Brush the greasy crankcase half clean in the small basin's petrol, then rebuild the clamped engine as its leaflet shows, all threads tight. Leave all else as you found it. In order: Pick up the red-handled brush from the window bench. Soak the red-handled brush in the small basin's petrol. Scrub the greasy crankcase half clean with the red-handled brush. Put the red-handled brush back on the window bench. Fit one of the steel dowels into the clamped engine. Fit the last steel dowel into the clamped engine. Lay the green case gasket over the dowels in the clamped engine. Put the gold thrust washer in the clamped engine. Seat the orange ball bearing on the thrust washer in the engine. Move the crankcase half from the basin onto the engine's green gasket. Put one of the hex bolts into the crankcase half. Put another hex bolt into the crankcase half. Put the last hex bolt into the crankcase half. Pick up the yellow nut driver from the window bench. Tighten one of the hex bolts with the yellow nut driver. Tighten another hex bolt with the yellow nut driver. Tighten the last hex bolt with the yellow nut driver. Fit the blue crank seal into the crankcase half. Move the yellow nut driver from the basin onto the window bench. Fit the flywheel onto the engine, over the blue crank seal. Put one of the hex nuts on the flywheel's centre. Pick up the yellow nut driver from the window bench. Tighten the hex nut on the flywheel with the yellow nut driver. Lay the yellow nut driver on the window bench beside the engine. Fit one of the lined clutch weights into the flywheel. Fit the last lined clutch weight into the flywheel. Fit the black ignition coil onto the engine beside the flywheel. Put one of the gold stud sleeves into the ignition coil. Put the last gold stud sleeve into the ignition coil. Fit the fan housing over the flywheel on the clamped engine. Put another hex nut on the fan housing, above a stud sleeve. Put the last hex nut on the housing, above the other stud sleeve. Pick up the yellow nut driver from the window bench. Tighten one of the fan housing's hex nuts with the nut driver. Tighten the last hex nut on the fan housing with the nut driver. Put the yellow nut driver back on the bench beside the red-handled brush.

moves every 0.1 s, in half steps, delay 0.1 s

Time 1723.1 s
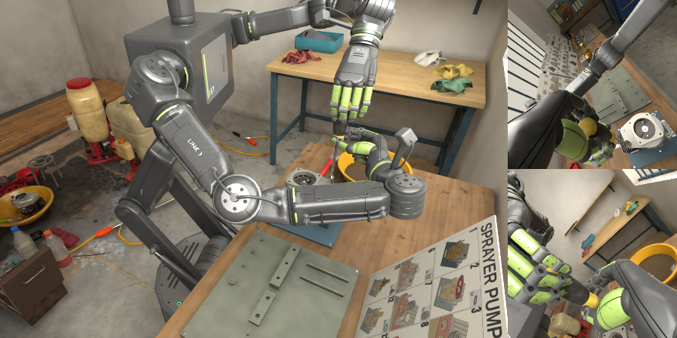C537 R550596411430507571572504570019t515528624i523561625m506563626r490543556l478542551e492603366 L547581411499600500542500591023t516471624i522433626m504434625r487440622l472437609e551548505

R490500499500536500500t505542479i497479492m499478490e431518463 L498498502500538498500
R490500499500540500500 L498498502498542498500t501472489i498519494
R492500501500540500500 L500498502498538500500t500468486i498521492m501510496
R495498506500536500500i495476490m493475487 L500498504500532500500t499465484i498523491m501510496
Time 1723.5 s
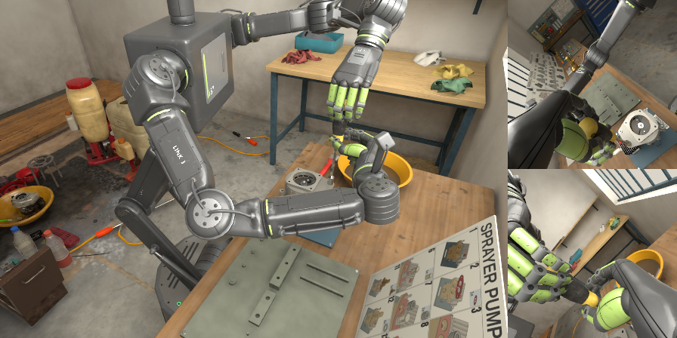C537 R549596410450507586586504550019t516530623i525563626m512565627r490543556l478542551e478607359 L547581411500600500564500577022t519471624i522433626m504435625r487440622l472437609e550551499

R497498506500522500500 L497498506500520500500t497463483i499524491m501510496
L498498504500508500500
Lt495464483i500525491
hold
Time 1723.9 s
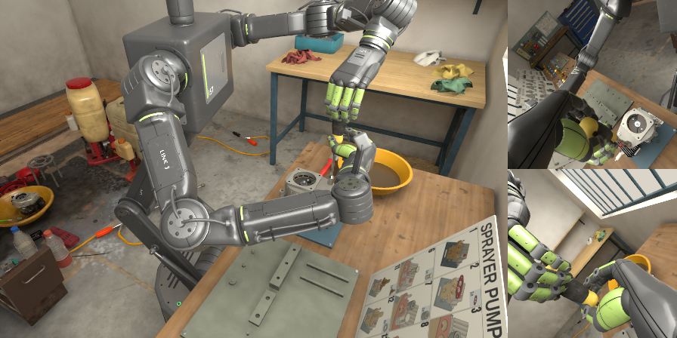C537 R549596410463507593593505536019t517530623i529563626m511565628r490543556l478542551e469608355 L547581412499600500575501567021t522470624i521433625m504436625r487440622l472437609e549552495

R502494504502504496500 L496498504500504500500t493464483m501510496
R500496502502510496500 L496498504500510500500e493490487
R498496502502518498500t504540480i491476489m494475486 L498498504500516500500e490488481
R496494502500522498500 L498498504500520498500
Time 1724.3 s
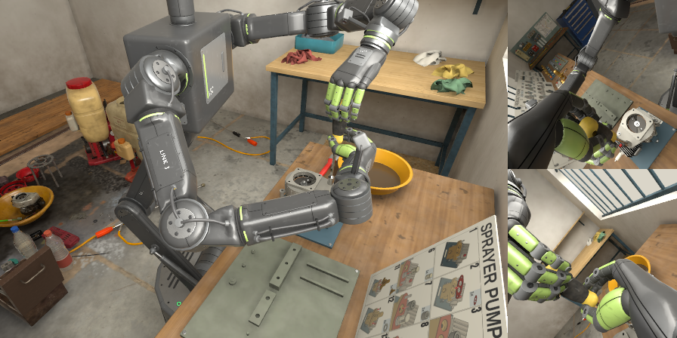C537 R549596410465507594594505534019t517530623i529562626m511565628r490543556l478542551e468609355 L548581412499600500576501565020t522470624i523433626m504436625r487440622l472437609e548551494

R496494502500524496500 L498498504500522498500t491465483e485492472
R496492502502524496500 L499498506500520500500
R496494502502520498500t504541480i488476489 L497498506500518500500
R498494502502514496500 L497498506500512500500t489466483i497525490m501511495
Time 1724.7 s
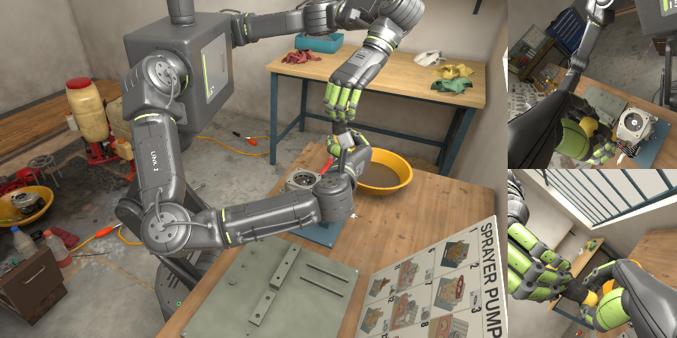C537 R549597410479507598598505520018t517530623i531562626m511564627r490543556l478542551e460609353 L548581411499600500584500554020t523469623i523433626m504435625r487440622l472437609e546550490

L499498506500506500500
Rt505540480i488475488 Lt488466483
hold
Lt488467483i500526490m502512495
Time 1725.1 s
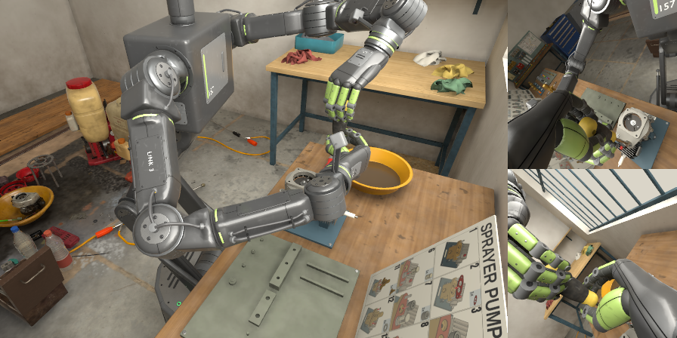C537 R549596410484507598599505516018t517530623i529562626m511565628r490543556l478542551e458609352 L548581412499600500587501550020t521468623i520432626m503435625r487440622l472437609e545550489

R498496502500508498500 L498498504500508498500
R496498502500514498500 L498498504500514498500e486490478
R496498502500518500500t507539481m494474486 L498498504500516500500
R496498502500520500500 L498496504500518500500
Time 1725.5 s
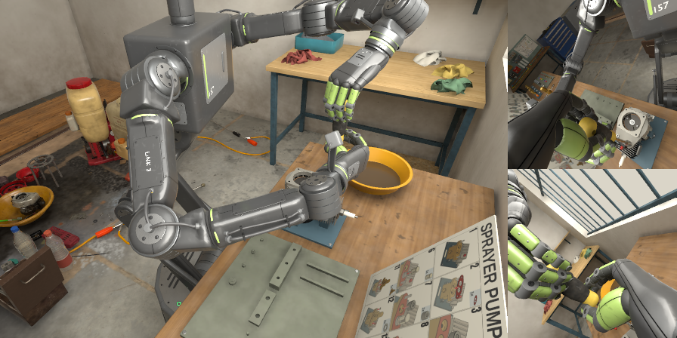C537 R549596410489506599599504511018t517531623i528563626m511565628r490543556l478542551e456609352 L548581412500600500589500545020t521468623i520432626m503435625r487440622l472437609e544549487

R496500502500518498500 L498496504500518500500
R496500504500516498500 L498498504500514500500
Rt508539481i492473487m497473484 L498496504500510498500
R498498504500506500500
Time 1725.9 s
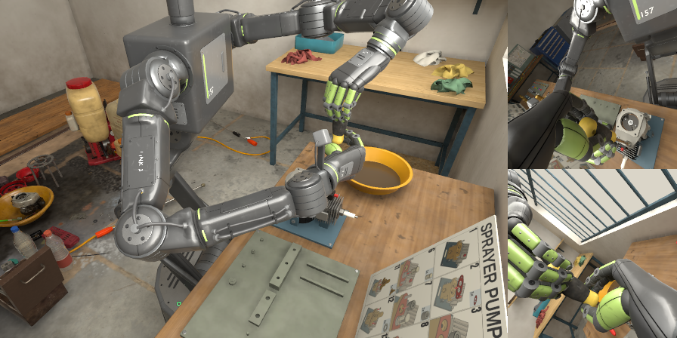C537 R548596410499507600600504501018t516531623i528564626m508565628r490543556l478542551e451608351 L548581412499600500593501537020t522468623i520432626m503435625r487440622l472437609e542549483

L497498506500504500500
Rt511537482i498473488m498472484
R500506502500502502500t511535484i499475490m499474486 L498496504500502500500t487469485i500525491
R502506500500492502500t511532486i500477491m498476487 L496496504500490498500t486472487i500523492m502511496
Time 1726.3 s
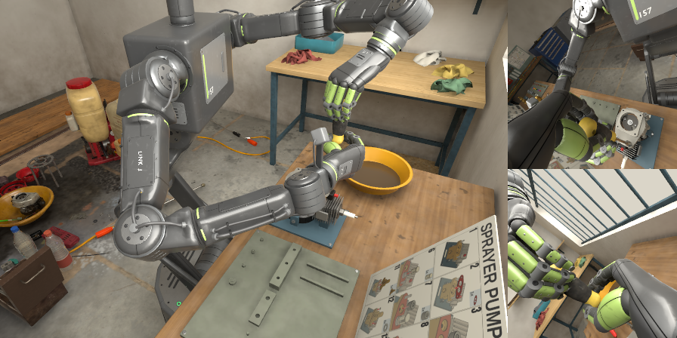C537 R548595410499506600600503501019t514532622i520565626m507566628r490543556l478542551e451608351 L548581412499600500593501536020t522468623i520432626m503435625r487440622l472437609e542549483

R504504500500480502500t510530488i499478492m499477488 L496498504500478498500t485474488i500522492m502510496e515490528
R508500503498470502500t508529488i497478491m503478488 L500498504500470500500t487474489i500519493m502510496
R508494503498464502500t505528489m504483491 L498498504500466500500t488475489i500517494m501510496
R506488503500466500500t502528490i498481493m499484492 L498498504500466500500t490475490i499516495m501510496
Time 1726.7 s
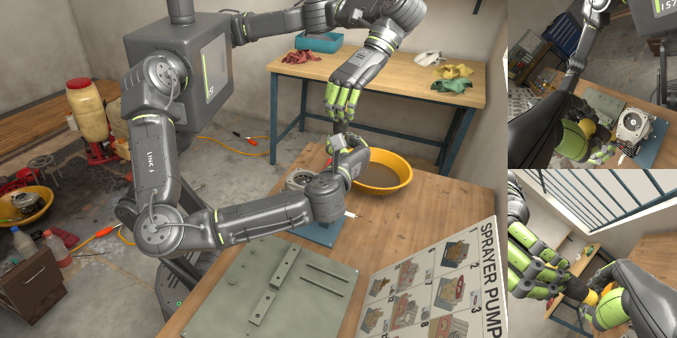C537 R549597410480507598598504519016t520530623i523562625m507561626r490543556l478542551e458610353 L548581412500600500584500554022t515471624i522435625m505433625r487440622l472437609e545548489

R502488502500470500500i498483494 L496498504500472500500t491476490i499514495
R498488502500482500500t502529489i497484494m500486493 L496498504500486500500t493477491
Ri497485494 L498498504500496500500
Lt496478492i498513496
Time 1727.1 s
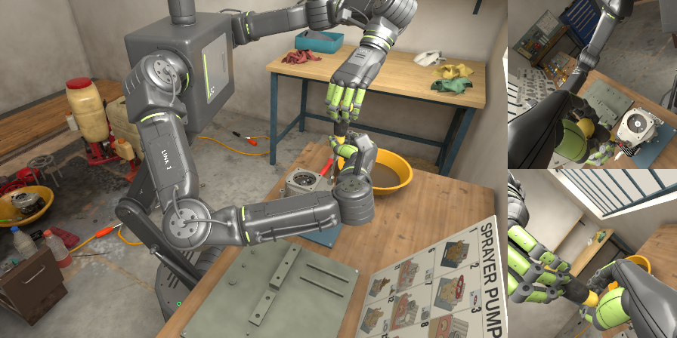C537 R550597410464506593593504536017t518529624i523560625m506560625r490543556l478542551e469609356 L548581411499600500574501568022t511470623i523435625m505432625r487439622l472437609e548547496

L497498506
R496492504t501522492i498489496m499489495 Lt497478492
Rt500508498i499496499m500496499 L499498506500506498500
R498494502t500499500i500501500m500501500 L499498506500510498500
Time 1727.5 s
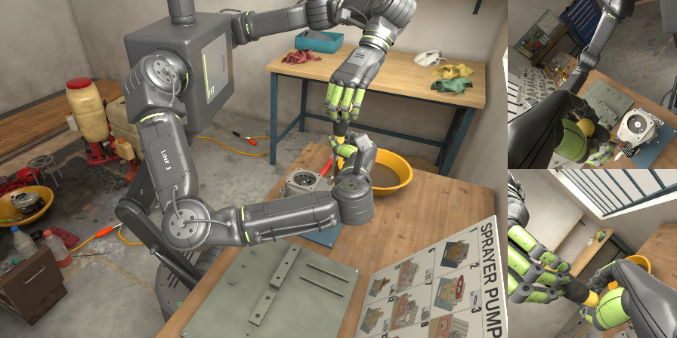C537 R549597410464506593593504536017t518529624i523561625m506561625r490543556l478542551e469609356 L547581412499600500574501568022t511470623i522435625m505432625r487439622l472437609e548547497

R498494498t500497500i500503500m501503500 L500498504500514500500t499478492
R498494498t501495500i500504500m500504499 L500498504500516500500
R498496498t499490500i500511500m500511499r500498504l501498504 L500498504500518500500
R500496498t498494500i500511500m500511499r500499503l500499503 L498498504500518500500
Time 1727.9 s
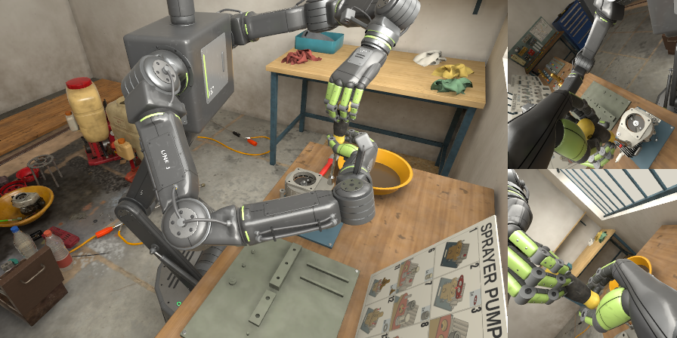C537 R549596410463506593593504536027t518524624i523566625m507567626r490543556l478542551e470609356 L548581412499600500580500560022t512471623i521435625m505432625r487439622l472437609e547548494

Ri501506500m500507499r500498506l501498505 L498498504500512500500
R500500502t498501500m500501500r500499504l500500503
Rm500498500r500500504l500500503
Ri500499500r500500502l500500502 Lt497478492
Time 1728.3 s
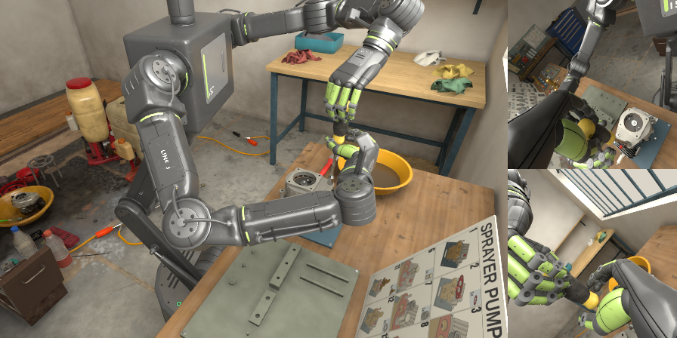C537 R550595409463506593593504536040t515520624i524574625m507575625r490541562l478540556e470609356 L548581412499600500583501555022t514471624i521435625m505433625r487439622l472437609e546548491

Rr500500502
Rr500500502l501500501
Rt500505500i500495500m500495500r500499502l501499502
hold
Rt500505500i500495500m500495500
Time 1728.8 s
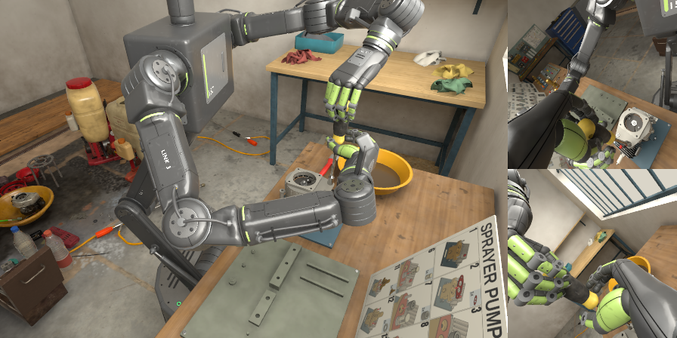C537 R550596409463506593593504536033t515523625i524571625m507571625r490540566l479539559e470609356 L548581412499600500583500555022t514471624i521435625m505433625r487439622l472437609e546548491

Rt500505500i500495500m500495500
Rt500504500i500495500m500495500 Lt498477492m500510496
Rt500504500i500495500m499500500
Rt500502500i499500500m500501500
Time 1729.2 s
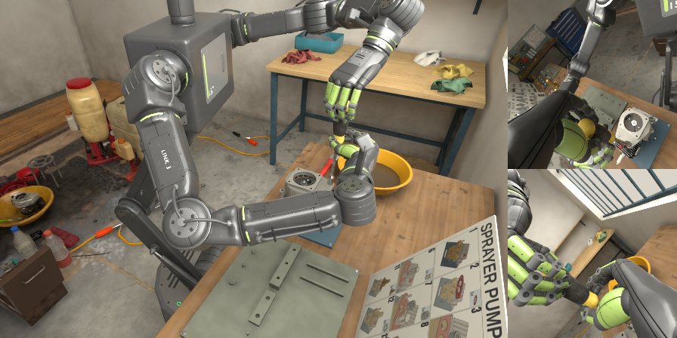C537 R550596409463506593593504536023t515528625i524565626m506568626r490540566l479539560e470609356 L547581412499600500583501555022t514471624i521435625m505433625r487439622l472437609e546548491

Rt501510497i499495498m500494498r500500499l500500499
Rt502520493i498489496m500488496r500500497l500500497
Rt503527489i498485495m499485494l501500497
Rr500500497l501501497
Ri498485495r500500497l501501497
Rm499485494r500500497
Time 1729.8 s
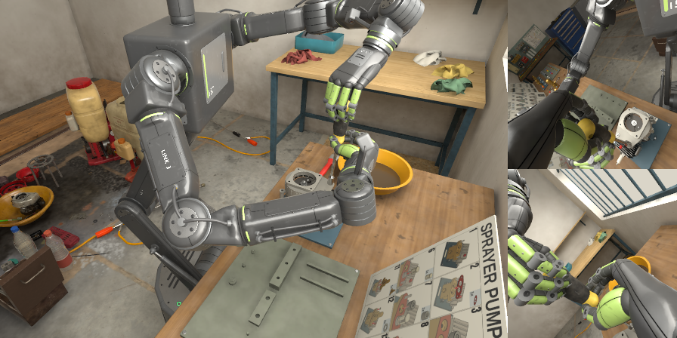C537 R549596409463506593593504537019t515531624i524564625m506566625r490540563l479539556e470609356 L548581412499600500583500555022t514471624i521435625m505433625r487439622l472437609e546548491

Rr500500497l500500498
hold
Rm500486494r500501497l500500498
R498496502 L498496504
R498494502 L498494504
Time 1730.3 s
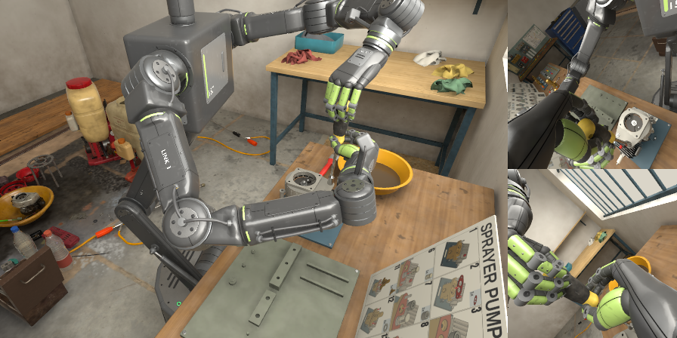C537 R550596409463506593593504537019t515531624i524564625m506566625r490540558l479540553e470609356 L548581412499600500583500555022t514471624i521435625m505433625r487439622l472437609e546548491

R498490502r500501499l500501499 L498492504t499478492m500511496
R498488502 L498488504
R498486502 L498484504
R498482504r499501499l500501499 L498482504
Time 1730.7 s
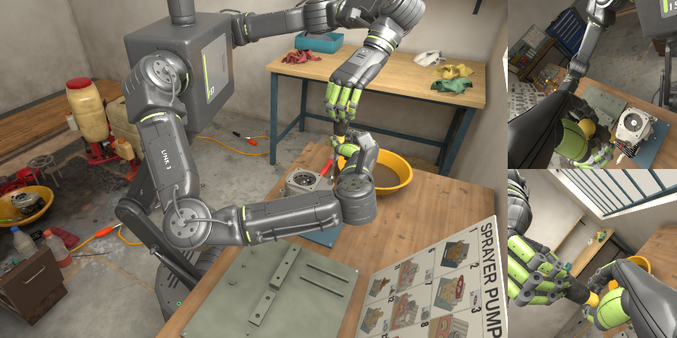C537 R550595409463506593593505537019t514531624i523564625m506566625r490541557l478541551e470609356 L548581412499600501583500555022t515471624i521435625m504433625r487439622l472437609e546548491

R496480504 L495478506t499476492i499517495m501513495r500502500l500502500
R496478504e505488494 L495476506
R496488504
Lt501478493i499513496
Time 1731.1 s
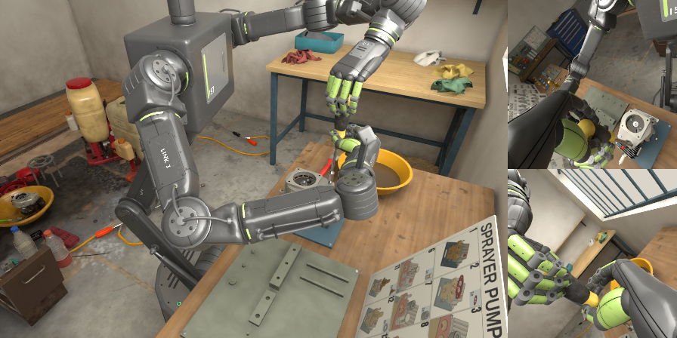C537 R549592409463506593593504536019t515531624i523563625m506565625r490542556l478542551e470607355 L547578412499600500584501555022t513472624i521436625m504433625r487441622l472439609e545547491

Lt500482495i499510497m500511496
Lt501482495
Lt501486497i499508498m500508498
L495498506t500495499i500503499m501503499
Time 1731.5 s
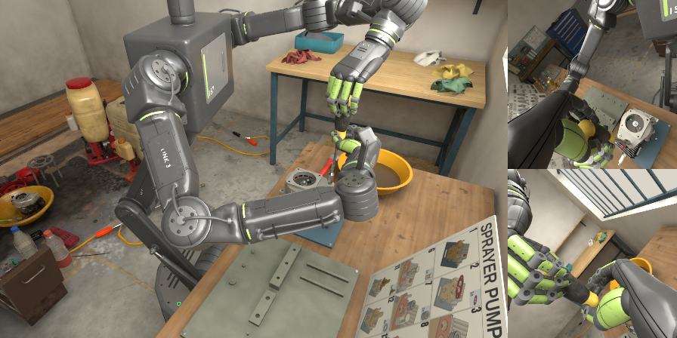C537 R550592409464506593593504536019t516531624i523563625m506565625r490542556l478542551e470607355 L548578411499600500584501555022t513472624i521436625m504434625r487441622l472439609e545547490

Lt500501500i500499500m501499500r500499500l500499500
Lt500502500i500497500m500497500r500496500l500496500
Lt500504500i500495500m500495500r500494500l500494500
Lt501516500i500482500m500486500r500482500l499482501
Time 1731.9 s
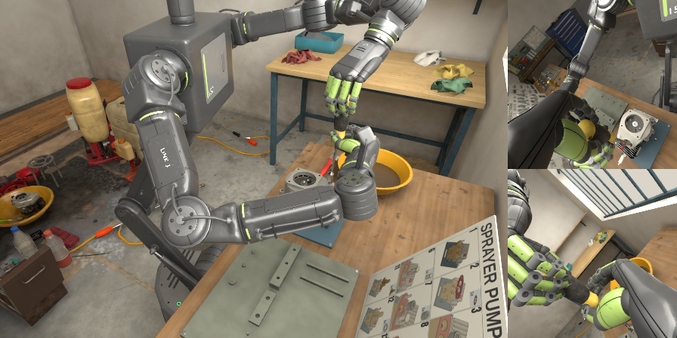C537 R549592409463506593593504536019t516531624i523563625m506565625r490542556l478542551e470607355 L547578412499600500584500555027t513475625i521433625m504431626r487439622l472436609e545547490

Li500480500m500484500r500484500l499482501
Li500488500m500490500r500488500l500486499
Lt501503500i500498500m500497500r500491499l502493499
hold
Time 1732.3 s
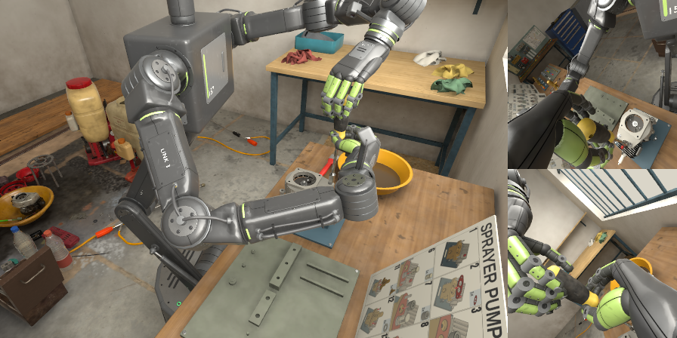C537 R550592409463506593593504536019t515530624i523563625m506565625r490542556l478542551e470607355 L548578412499600500584500555059t514489625i521415626m504416626r487421622l471417610e545547490

hold
Lr500499500
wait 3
L498484504e493486493
L498468504
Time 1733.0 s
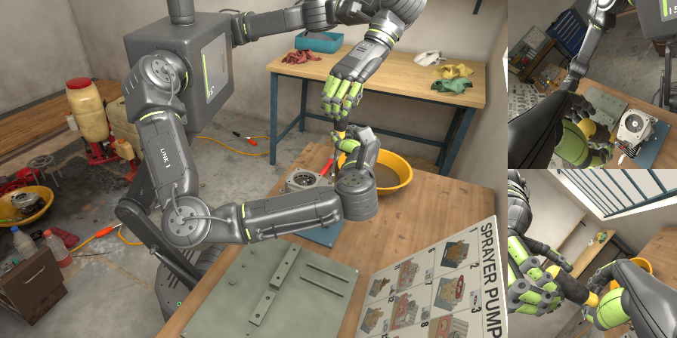C537 R550592409463506593593504536019t515530624i523563625m506565625r490542556l478542551e470607355 L548578412499600500584500555059t515490625i521416626m504416626r487416621l473414609e545547490

R498496504 L498452502500494498500
R498494504 L498442502500488500500
Rt502526490i498487496m499488496r500501500 L497438506500484500500
L501440510498482500500
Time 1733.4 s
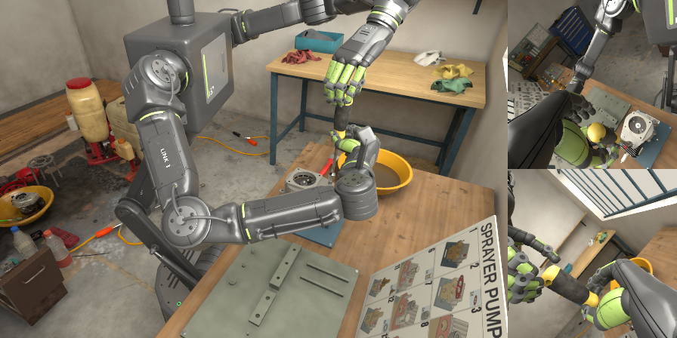C537 R549592409463506593593504536019t515530624i523563625m506565625r490542556l478542551e470607355 L548569412499600501581500558059t515490625i521416626m504416626r487416621l473414609e543541489

R498494504 L507450525498482500500
R498492504 L514464542500482500500e510478541
R498490502 L524480559500482500500e518486562
R498486500 L531496574500482500500e524498575
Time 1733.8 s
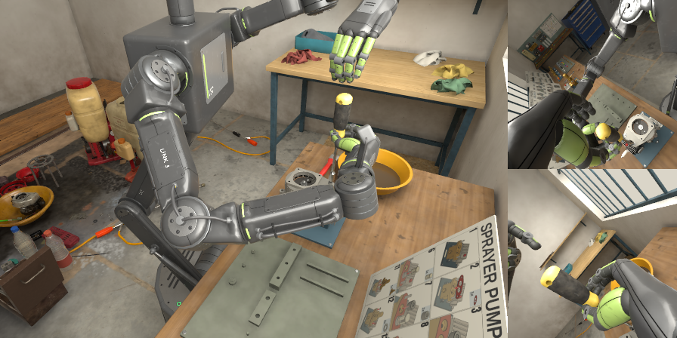C537 R549591409463506593593504536019t515531624i523563625m506565625r490543556l478542551e470607355 L550558416500600500572500569059t515490625i521416626m504416626r487416621l473414609e544535496

R496484498 L532514580500484500500e526510583
R494482495 L530528579500486500500e523518585
R494484495 L524538575500486500500
R496486498 L521544567500488500500
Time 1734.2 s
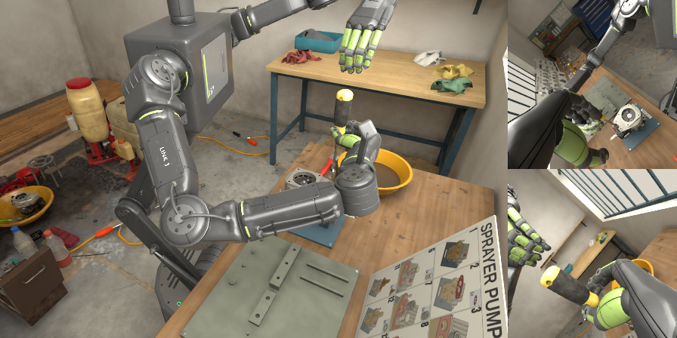C537 R549589408463506593593504536019t515531624i523563625m506565625r490543556l478542551e470605354 L557561432500600500563500578059t515490625i521416626m504416626r487416621l473414609e549537515

R496490500 L517542552500492502500
R496492500 L510534537502494502500
L504518521
R498496502 L499504508
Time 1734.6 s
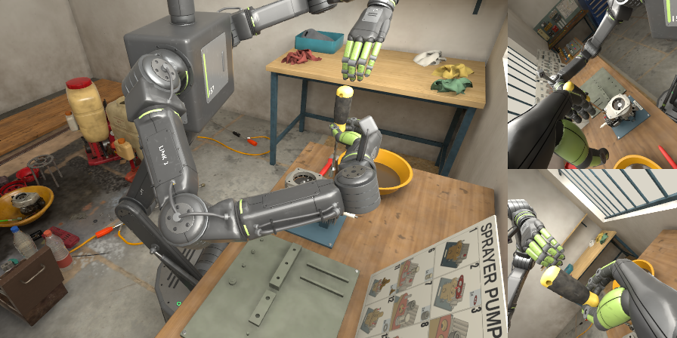C537 R549587407463506593593504536019t515531624i523563625m506565625r490543556l478542551e470604353 L561570444499600500557500582059t515490625i521416626m504416626r487416621l473414609e551543528

hold
hold
hold
hold
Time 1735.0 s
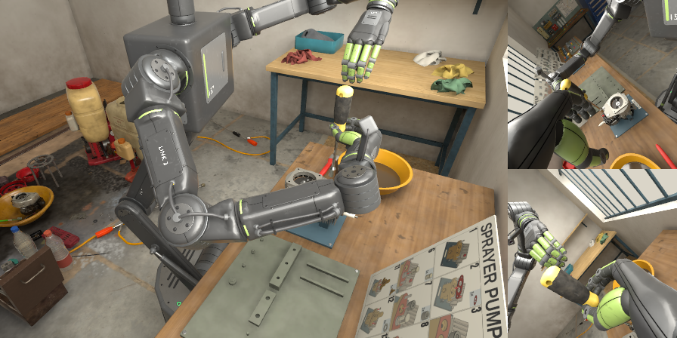C537 R548587407463506593593504536019t515531624i523563625m506565625r490543556l478542551e470604353 L561571444499600501557500582059t515490625i521416626m504416626r487416621l473414609e551543529

R497506528488508495500 L511502525498490498500
R494516554475516491500 L525508549498478498500e495502552
R493520568469520491500 L533512566500470500500e489502565
R493522570469520491500 L535510570500468500500e487506565
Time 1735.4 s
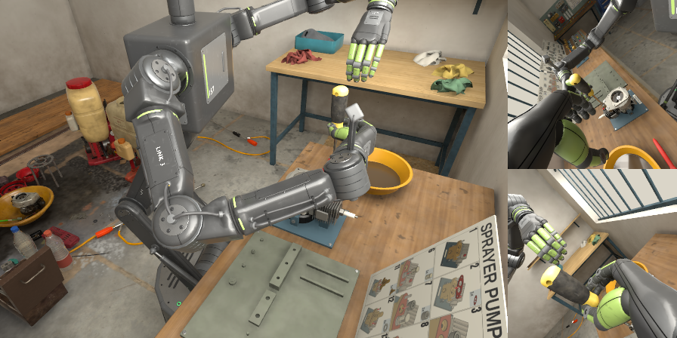C537 R548590414471519594596504529019t515531624i523563625m506565625r490543556l478542551e467604352 L565572451500600500548500588059t515490625i521416626m504416626r487416621l473414609e551543535

R493522568469520491500 L537512568500468500500e486510563
R495522564469520493500 L539514566500468500500e484510559
R495522564468522495500 L539514566500466500500
R495520566466522495500 L539512566500466500500
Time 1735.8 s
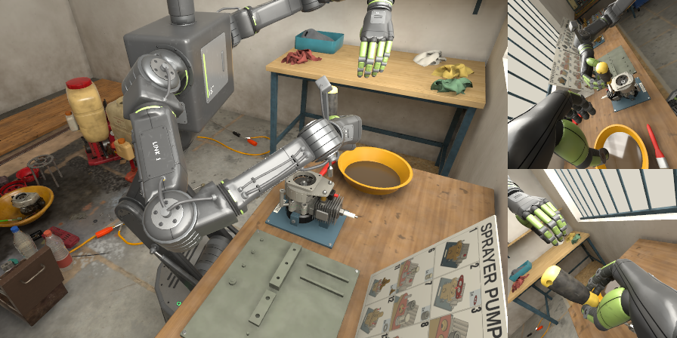C537 R548596429487542590599504513019t515531624i523563625m506565625r490543556l478542551e465600349 L574576466500600500524500597059t515490625i521416626m504416626r487416621l473414609e547545550

R495520568466520497500 L537512568500468500500
R495522566466522497500 L537512568500470500500
R497522566468522499500 L532512560502472500500e480504536
R499522564468522499500 L525510547502476498500
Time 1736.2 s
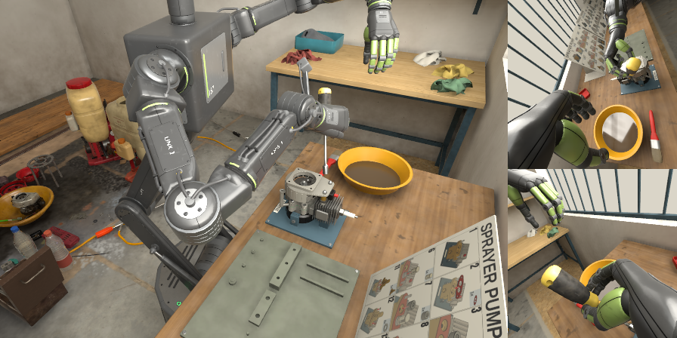C537 R547602444501564577600503497019t515531624i523563625m506565625r490543556l478542551e473597351 L583579481499600500499500600059t515490625i521416626m504416626r487416621l473414609e543548562

R498526562468522501500 L513502526500486498500
R498530560468522503500
R498534558468522503500
R496538556467520505500
